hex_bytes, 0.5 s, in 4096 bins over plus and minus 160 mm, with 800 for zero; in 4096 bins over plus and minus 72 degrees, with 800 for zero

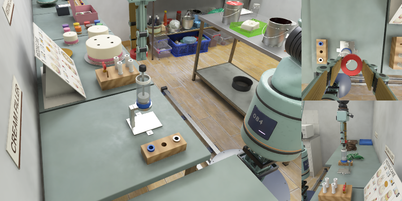R -41 317 672, -1 100 1, -32 -1 95, 58. Camera 652, 0 63 78, 100 -1 0

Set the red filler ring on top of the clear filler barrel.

7AC6E58A8800800800B97
